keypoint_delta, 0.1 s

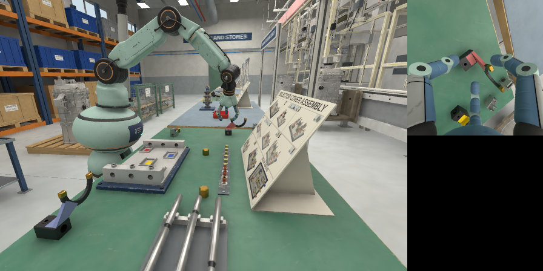R 126 211 1042, 1 89 46, 88 -23 42, 59, tips 0 -38 147, 33 19 147, -33 19 147. Base. Camera 1120, 0 29 96, 100 2 0

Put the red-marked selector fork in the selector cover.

R506500507497502499505499502t500500500i500500500m500500500 B500500500
